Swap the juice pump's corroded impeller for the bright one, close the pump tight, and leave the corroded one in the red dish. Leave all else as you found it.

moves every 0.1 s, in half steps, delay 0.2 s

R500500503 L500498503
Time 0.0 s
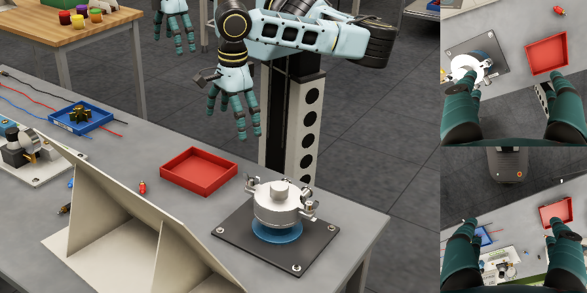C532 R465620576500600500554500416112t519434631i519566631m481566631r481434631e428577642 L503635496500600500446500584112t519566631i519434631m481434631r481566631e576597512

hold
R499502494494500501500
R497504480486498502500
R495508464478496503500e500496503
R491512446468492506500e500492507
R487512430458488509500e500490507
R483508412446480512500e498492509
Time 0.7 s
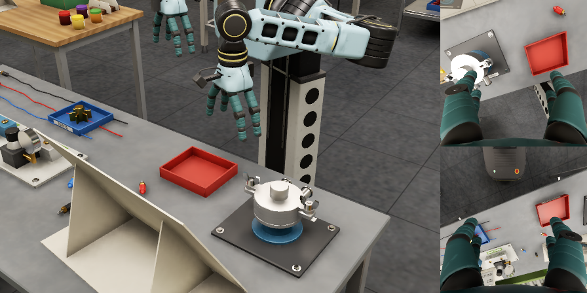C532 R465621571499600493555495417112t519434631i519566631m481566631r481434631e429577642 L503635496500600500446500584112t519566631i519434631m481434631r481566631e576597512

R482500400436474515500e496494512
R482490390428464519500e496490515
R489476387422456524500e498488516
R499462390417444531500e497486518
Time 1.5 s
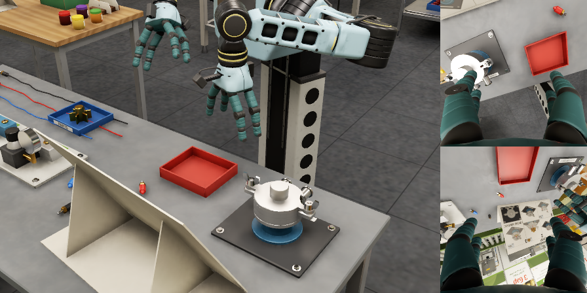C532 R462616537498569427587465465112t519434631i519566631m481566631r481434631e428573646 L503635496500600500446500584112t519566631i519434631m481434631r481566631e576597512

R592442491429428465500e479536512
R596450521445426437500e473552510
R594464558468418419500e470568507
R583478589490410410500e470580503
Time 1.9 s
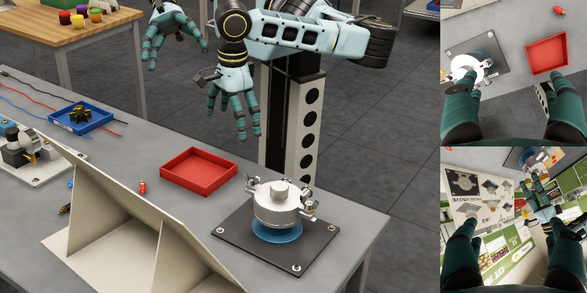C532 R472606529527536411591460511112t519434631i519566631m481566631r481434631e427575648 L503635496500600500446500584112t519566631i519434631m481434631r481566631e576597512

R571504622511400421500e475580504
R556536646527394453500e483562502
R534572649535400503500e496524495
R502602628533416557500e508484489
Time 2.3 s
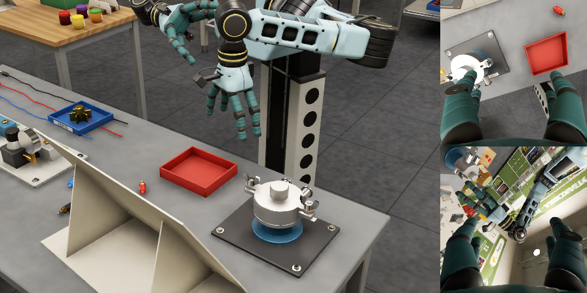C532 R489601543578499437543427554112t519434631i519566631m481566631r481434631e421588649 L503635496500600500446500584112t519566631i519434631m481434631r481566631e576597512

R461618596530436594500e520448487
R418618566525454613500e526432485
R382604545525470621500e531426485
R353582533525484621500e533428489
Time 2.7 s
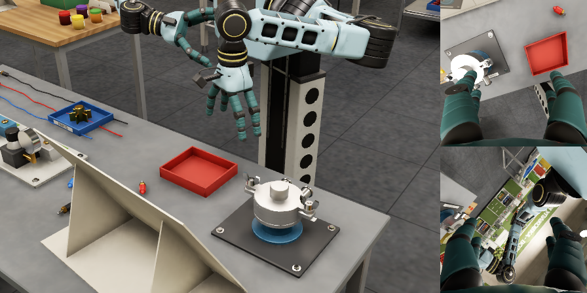C532 R491615562594523475534426558112t519434631i519566631m481566631r481434631e422587649 L503635496500600500446500584112t519566631i519434631m481434631r481566631e576598512

R339556525524496615500e532434494
R336530520523506607500e532440497
R342504515519512596500e531448495
R356486513514514585500e528456496
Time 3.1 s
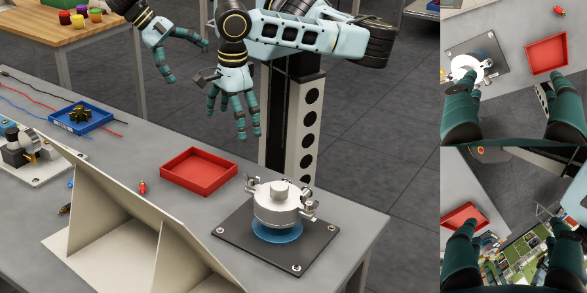C532 R466632569557582494571455554112t519434631i519566631m481566631r481434631e427573648 L503635496500600500446500584112t519566631i519434631m481434631r481566631e576597512

R377476511511514573500e524464498
R401474509507514558500e520472497
R427476508503512542500e515478496
R455482507503508527500e510486497
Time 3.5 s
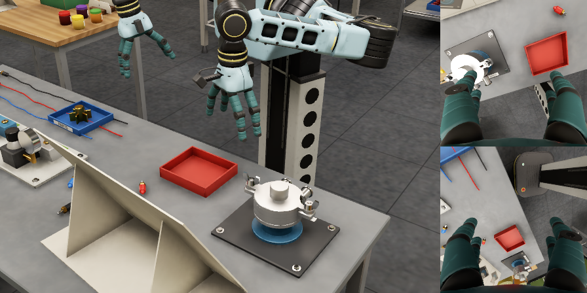C532 R443631571516599499588487546112t519434631i519566631m481566631r481434631e431567648 L503635496500600500446500584112t519566631i519434631m481434631r481566631e576598512

hold
R492496504
hold
hold
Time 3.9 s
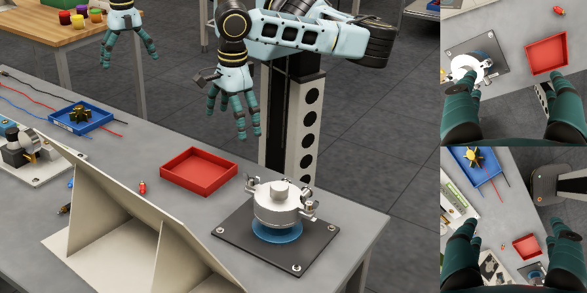C532 R435629572501600500591499542112t519434631i519566631m481566631r481434631e432565648 L503635496500600500446500584112t519566631i519434631m481434631r481566631e576597512

hold
hold
hold
R502498504
R502498507
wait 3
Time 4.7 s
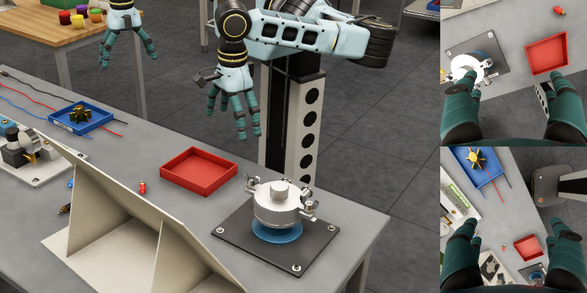C532 R435629572500600500591500542112t519434631i519566631m481566631r481434631e432565649 L503635496500600500446500584112t519566631i519434631m481434631r481566631e576597512

hold
B501504504
B502512513
B503523526
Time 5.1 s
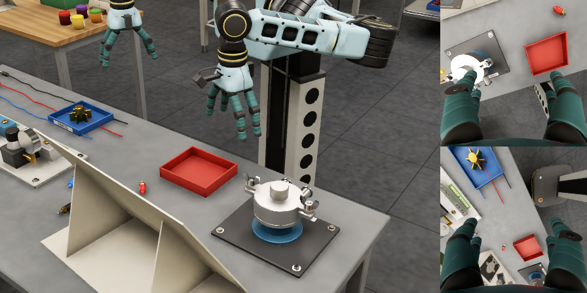C532 R435629572500600500591500542112t519434631i519566631m481566631r481434631e432565648 L503634495500600500446500584112t519566631i519434631m481434631r481566631e576597512

B504533539
B505543549
B506550557
B506556564
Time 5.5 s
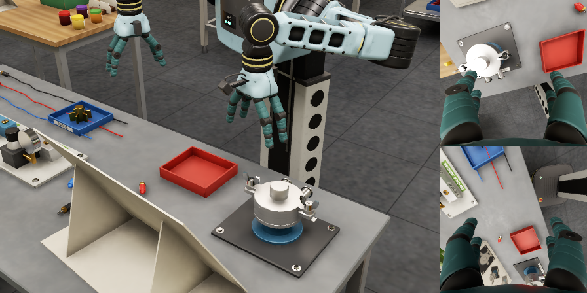C532 R447629551501600500586500551112t519434631i519566631m481566631r481434631e436565626 L523634482500600500438500578112t519566631i519434631m481434631r481566631e594597506

B506559568
B506560568
B506558566
B506554562
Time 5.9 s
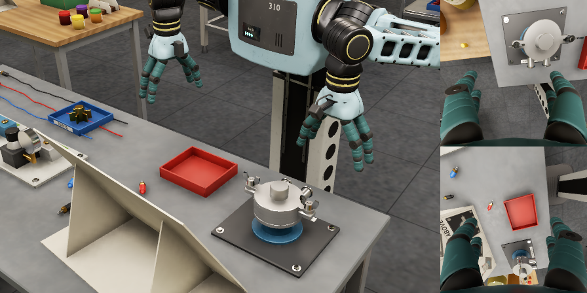C532 R472629520500600500576500565112t519434631i519566631m481566631r481434631e446565598 L558635464500600500426500567112t519566631i519434631m481434631r481566631e619597500

B505549556
B505541547
B504531536
B503520523
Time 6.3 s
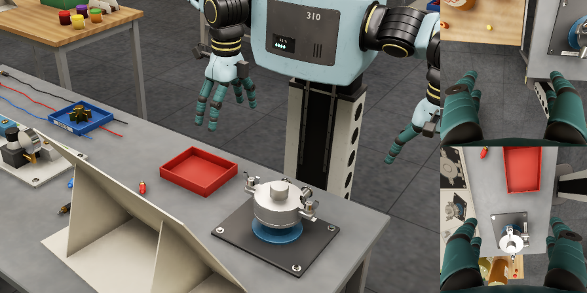C532 R506629490500600500563500578112t519434631i519566631m481566631r481434631e469565558 L601635451499600500414499552112t519566631i519434631m481434631r481566631e659597499

B501509511
hold
hold
hold
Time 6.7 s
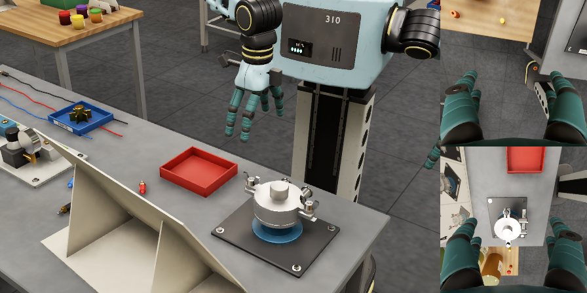C532 R515629484500600500559500580112t519434631i519566631m481566631r481434631e474565550 L611635450499600500412499548112t519566631i519434631m481434631r481566631e667597499

hold
hold
hold
hold
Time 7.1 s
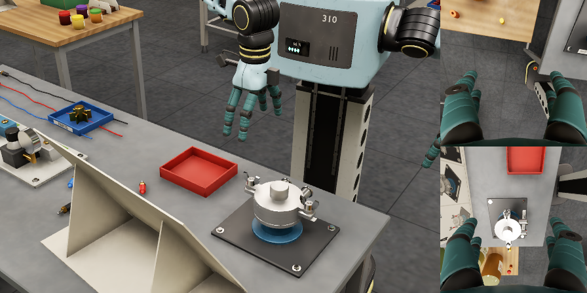C532 R514629484500600500560500580112t519434631i519566631m481566631r481434631e474565550 L611635450500600500412500548112t519566631i519434631m481434631r481566631e666597499

hold
hold
hold
hold
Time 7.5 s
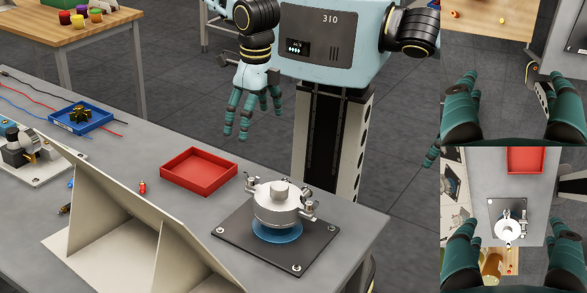C532 R514629485500600500560500580112t519434631i519566631m481566631r481434631e474565550 L610635450500600500412500548112t519566631i519434631m481434631r481566631e666597499

R498508496t500511500i500489500m500489500r500511500 L486498505500492500500t500489500i500511500m500511500r500489500
R496518489t500512500i500488500m500488500r500512500 L471498506500484500500t500488500i500512500m500512500r500488500
R494528481t500511500i500489500m500489500r500511500 L447500508500470500500t500489500i500511500m500511500r500489500
R492532477t500511499i500490499m500490499r500510499 L426500510500458500500t500489499i500510499m500510499r500490499
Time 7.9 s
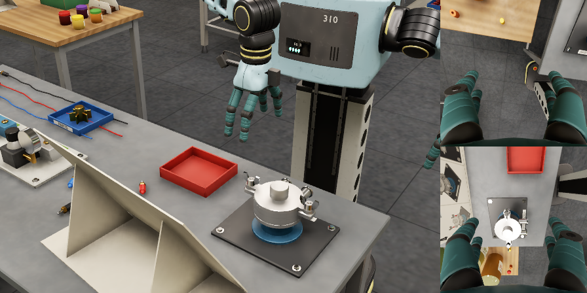C532 R514630484500600500560500580100t519442632i519559632m481559632r481441632e475566549 L609635450500600500411500545100t519558632i519441632m481441632r481559632e666596499

R493530475t500511500i500489500m500489500r500511500 L398500514500440500500t500489500i500511500m500511500r500489500
R494528478t500511500i500489500m500489500r500511500 L376500515500428500500t500489500i500511500m500511500r500489500
R495520486t500511500i500488500m500488500r500512500 L357500518499418502500t500489500i500512500m500512500r500488500e413428443
Rt500505500i500490500m500490500r500510500 L349502520499412502500t500495500i500510500m500510500r500490500e398430442
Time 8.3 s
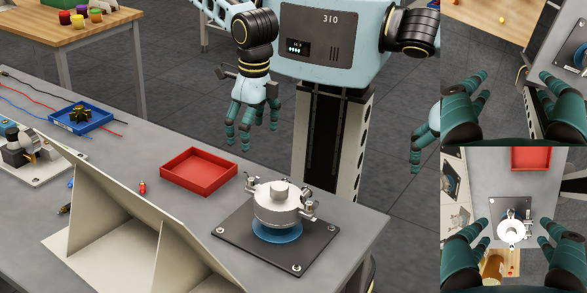C532 R513635479500600501560499580075t519455631i519547631m481547631r481453631e476569546 L595635452501600500402500517075t519545631i519453631m481453631r481547631e659589492

Rt500505500i500496500m500496500r500504500 L346502520499410502500t500495500i500504500m500504500r500496500e385434447
Rt500501500 L346502520499408502500t500499500i500501500m500501500r500499500e376444453
Rt500508499i500491499m500491499r500509499 L347502521498410503500t500492499i500509499m500509499r500491499e370454461
Rt500501500i500499500m500499500r500501500 L351502519498414503500t500499500i500501500m500501500r500499500e370462471
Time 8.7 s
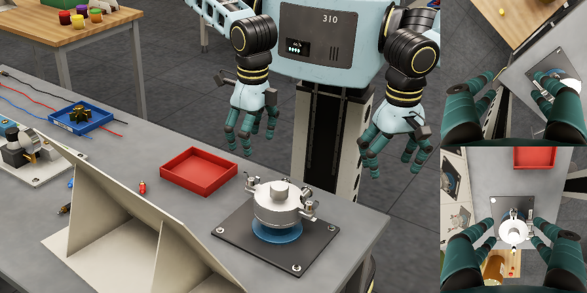C532 R512636478500600500560500580061t519462631i519539631m481539631r481461631e476570545 L574635454501600500403501475061t519538631i519461631m481461631r481539631e646580485

Rt500506499i500490499m500490499r500510499 L367502518498424503500t500494499i500510499m500510499r500490499
Rt500497500i500502500m500502500r500498500 L388500514499434502500t500503500i500498500m500498500r500502500
L416500512499450504500
L440500510500464503500
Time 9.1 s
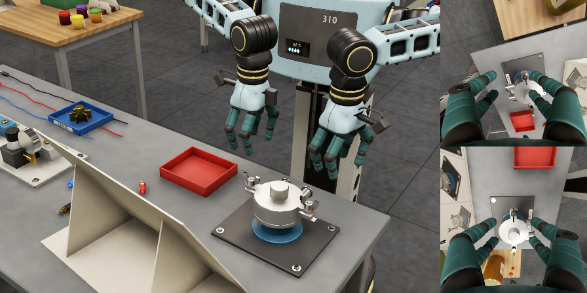C532 R512636478500600500560500580050t519466631i519533631m481533631r481467631e476570545 L548636457501600500428501431050t519534630i519467631m481467631r481533631e621573479

L465498507498478503500
L482498504499490502500
hold
hold
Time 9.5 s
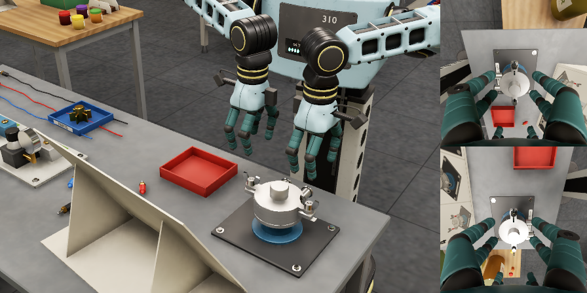C532 R512636478500600500560500580057t519463631i519536631m481536631r481464631e476570545 L541636458500600500440500420057t519537631i519464631m481464631r481536631e614572479

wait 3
L502498504
L501498506
hold
hold
L500498503
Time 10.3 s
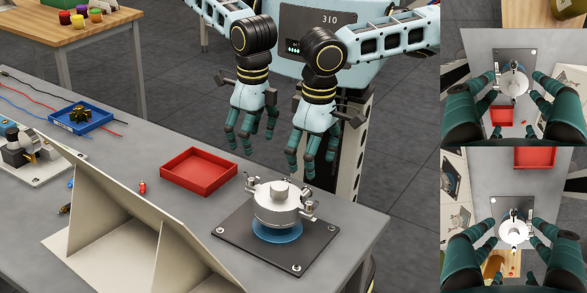C532 R512636478500600500560500580057t519463631i519536631m481536631r481464631e476570545 L541636458500600500440500420057t519537631i519464631m481464631r481537631e614572479

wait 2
R500510503t500505500i500495500m500495500r500505500 L500512503t500495500i500505500m500505500r500495500
R502526501 L500528503
R502552501t500505500i500495500m500495500r500505500 L502554501500498500500t500495500i500505500m500505500r500495500
R503572500t500505500i500495500m500495500r500505500 L501572498t500495500i500505500m500505500r500495500
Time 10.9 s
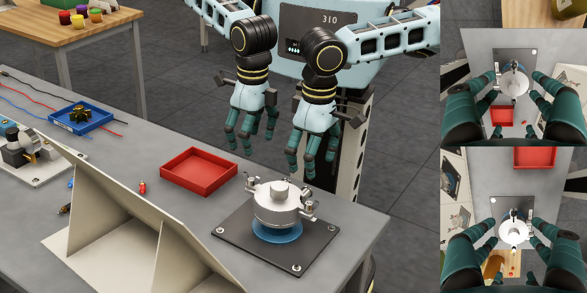C532 R513638478500600500560500580051t519466631i519534631m481534631r481466631e476571545 L541637458500600500440500420052t519534631i519466631m481466631r481534631e614572479

R503580500t500501500i500499500m500499500r500501500 L501582498t500499500i500501500m500501500r500499500
R503578500t500507499i500488498m500488498r500511498 L500580500t500493499i500511498m500511498r500489498
R503568502t500504500i500495500m500495500r500505500 L500568503t500496500i500505500m500505500r500495500
R502556504t500504500i500495500m500495500r500505500 L500556503t500496500e486518492
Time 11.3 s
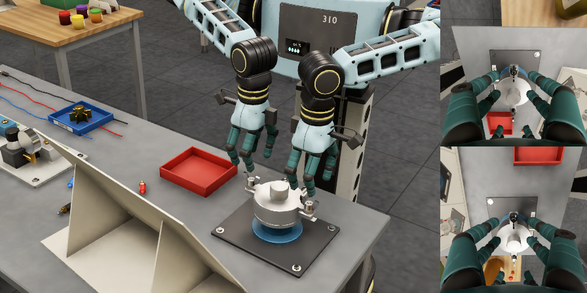C532 R513650478500600501560499580043t519470631i519529631m481529631r481470631e476576543 L541650457500600500441500419043t519530631i519470631m481470631r481530631e613577477

R499540504t500504501i500496501m500496501r500503501 L500540503t500496501i500503501m500503501r500497501
R499528504r500504500 L500528503i500504501m500504501r500496501
Rt500504500i500495500m500495500r500504500 L500516503t500496500i500505500m500505500r500495500
Rt500505500i500495500m500495500r500505500 Lt500495500i500505500m500505500r500495500
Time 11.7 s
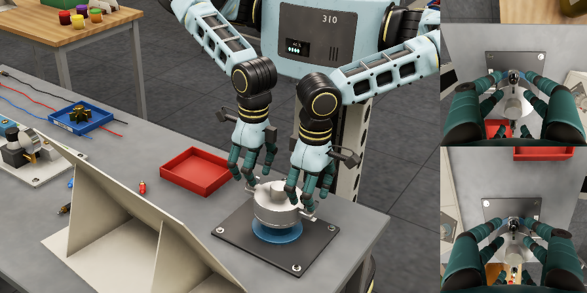C532 R513657478500600500560499580032t519475631i519523631m481523631r481476631e476578541 L541657457500600500441500420033t519525631i519475631m481475631r481525631e612579476

Rt500505500i500495500m500495500r500505500 Lt500495500i500506500m500506500r500494500
Rt500505500i500495500m500495500r500504500 Lt500495500i500505500m500505500r500495500
Rt500505500i500495500m500495500r500505500 Lt500495500i500505500m500505500r500495500
Rt500505500i500495500m500495500r500504500 Lt500495500i500505500m500505500r500495500
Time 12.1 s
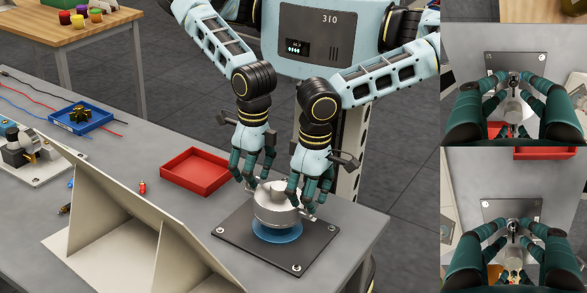C532 R513659478500600500560500580020t519481631i519517631m481517631r481482631e476579541 L541659457500600500441500419020t519519631i519482631m481482631r481518631e612580476

Rt500505500i500495500m500495500r500504500 Lt500495500i500505500m500505500r500495500
Rt500505500i500495500m500495500r500505500 Lt500495500i500505500m500505500r500495500
R500500503t500505500i500495500m500495500 Lt500495500i500505500m500505500r500495500
Rt500505500i500495500m500495500r500504500 Lt500495500i500505500m500505500r500495500
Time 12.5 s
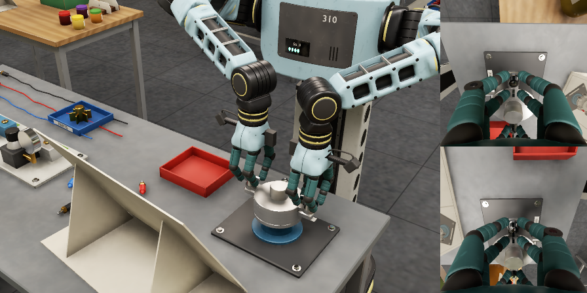C532 R513658478500600500560500580008t519487631i519512631m481512631r481486631e476579541 L541659457500600500441500419009t519513631i519488631m481488631r481512631e612580476

Rt500505500i500495500m500495500r500505500 Lt500495500i500505500m500505500r500495500
R500500503500498500500t500501500i500495500m500495500 L500498503500496500500t500495500i500505500m500505500r500495500
R499500502500484500500i500500499m500500499r500505501 L500498503500484500500t500491496i500514493m500514493r500486493
R499500502500466500500t500510495i500485493m500485493r500513494 L500500503500466500500t500481488i500529481m500529481r500471481
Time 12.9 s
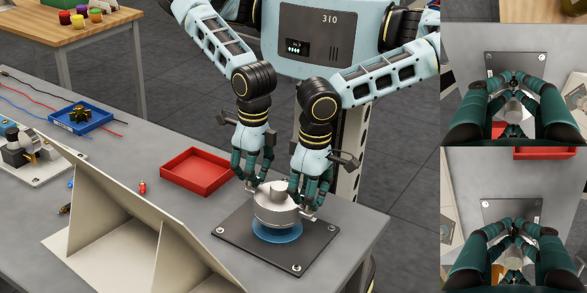C532 R513659478500600500559500580001t519491632i519508632m481508632r481490631e476579541 L541659457500600500441500419001t519508632i519491632m481491632r481509632e612580476

R499500502500432500500t500522488i500470480m500471480r500529481 L500500503500434500500t500472479i500540466m500540465r500460466
R500498503500402500500t500529480i500458465m500459466r500539466 L500498503500404500500
R500498503500382500500m500460466 L500498503498384499500t500473481i500538468m500539467
R500498503498374499500t500526482i500459465r500538468e494516498 L500496503498376499500t500474482e492494501
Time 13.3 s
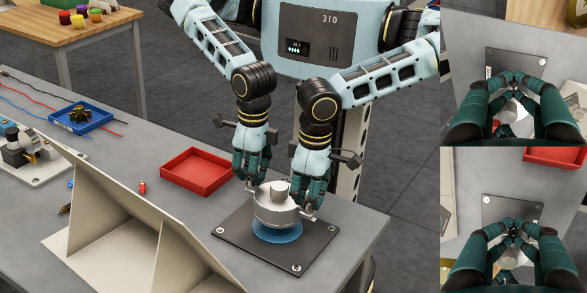C532 R513659478500600501540499592000t519494630i519507631m481507631r481493631e476580541 L541659457500600500460500408000t519507630i519494631m481493631r481506631e611579476

R500496503498370499500 L500496503498374499500
R500496503498368499500t500526483 L500496503500372500500
R500496503498368499500 L500496503500372500500e496502499
R500496503498376499500 L499496504500378500500
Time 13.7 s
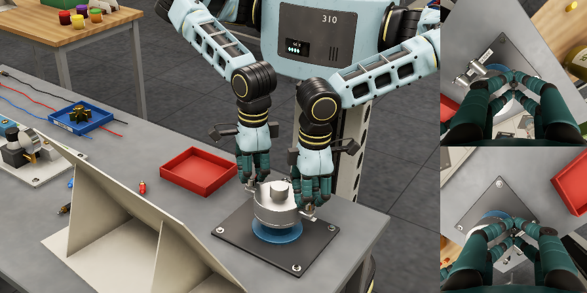C532 R513659478500600501471499596000t519494630i519507631m481506631r481493630e474583541 L541659457500600500528500404000t519507630i519494630m481493631r481506631e611578476

R500496503499410502500 L501496506500412500500
hold
R500498503498480499500
hold
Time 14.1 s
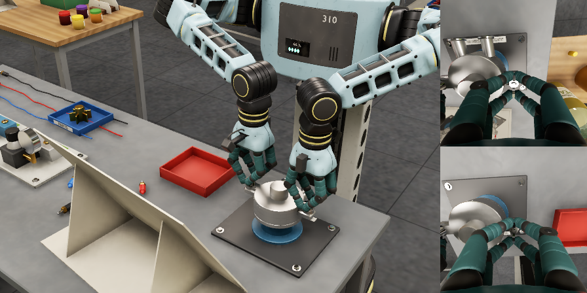C532 R513659478500600501420499560000t519494630i519507631m481506631r481493630e473585541 L541659457500600500578500438000t518507630i519494630m481493631r481506631e611577476

hold
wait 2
R500476503t500514493i500476486m500477486r500522487 L501476506t500486493i500522487m500522487r500478487
R500460503500506500500t500499500i500499500m500499500r500499500 L502458504500504500500t500501500i500501500m500499500r500499500
R506456505505526496500t500498500i500502500m500502500r500498500 L505454506495524504500t500502500i500498500m500498500r500502500
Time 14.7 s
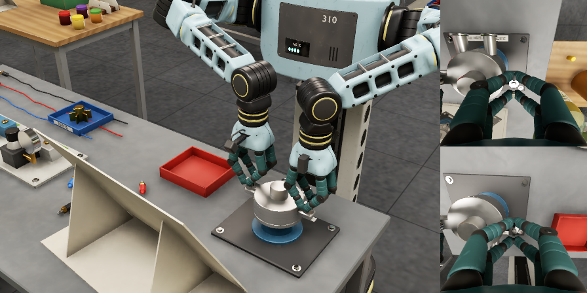C532 R513659478500600500417500556000t519494630i519507631m481506631r481493630e472586541 L541659457500600499581500441000t518507630i519494630m481493631r481506631e611577476

R514458505510554490500t500496500i500504500m500504500r500496500 L509456512489550512500t500504500i500497500m500497500r500504500
R523478509516586482500t500489500i500511499m500511499r500490500 L517480518484584518500t500511501i500489500m500489500r500512500
R526492505519612474500t500483501i500517500m500518500r500483500 L516492515484610525500t500516501i500482500m500483500r500518500
R528494503517626468500m500515500e478504513 L518496513486624532500
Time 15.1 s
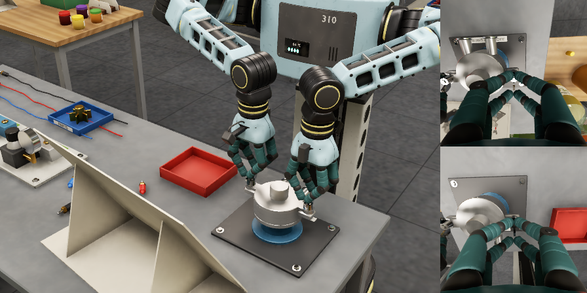C532 R514653479503600503427500569003t519491630i519510631m481509631r481490631e473584541 L542653458496600496571500429003t518510630i519491631m481491631r481509631e616575477

R528494506512632464500t500491501r500490500e461496529 L520494517491630536500t500508500m500490500
R529492511504634461500e448486543 L520490520496632539500
R529492514499632462500t500498500e446476552 L521492518501630538500
R526498515495620464500 L518500513507616535500t500501500
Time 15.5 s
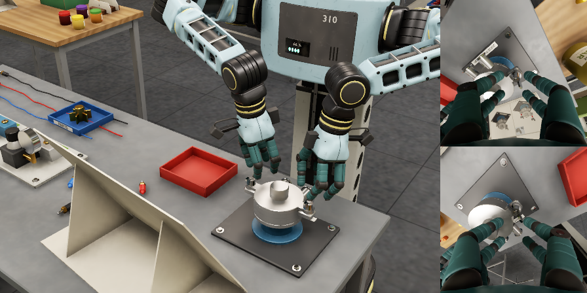C532 R519652479523597502488501599033t519475631i519525631m481525631r481475631e468584545 L544652460476597499510501400033t518525631i519475631m481475631r481525631e632582478

R523506512491600468500 L513510510509596529500
R516518509493566480500 L508520506507564518500
R509524512 L504526508503534510500
R504520528 L504520528
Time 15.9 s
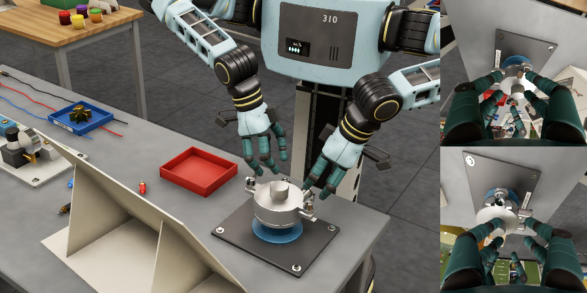C532 R524652480535591479551500586036t519474631i519526631m481526631r481474631e462579552 L547652462465591522449501414036t518526631i519474631m481474631r481526631e637590478

R497512548500504497500 L500510547
R476502552 L478502553
R452498541 L453498543500500500500
R437500511 L436498512
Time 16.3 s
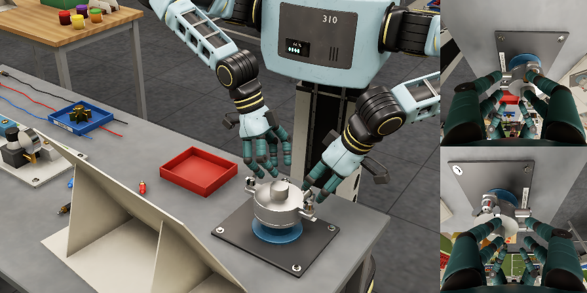C532 R525655483535590474559500580036t519474631i519526631m481526631r481474631e461578553 L547655465465590526441500419036t518526631i519474631m481474631r481526631e637592478

R435500477 L434498481
R458500449 L456498452
R492500434 L488500436
R528500441t500497501 L525500439t500503501
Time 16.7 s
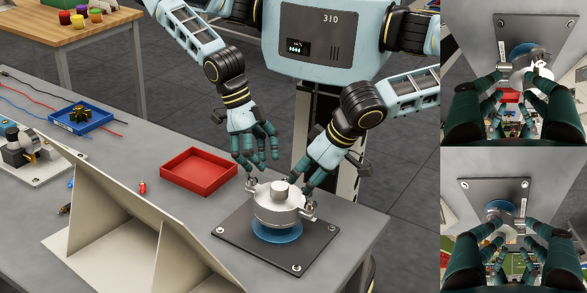C532 R516655485536590474560499580034t518476631i519526631m481526631r481474631e456580558 L538655468465590526441500419033t519524630i519474631m481474631r481526631e629591475

R557498460499500502500t500496501 L555500459t500504501
R568498496 L569498494e551500515
R566496529 L567498527e557496520
R539496559e502468514 L540496557
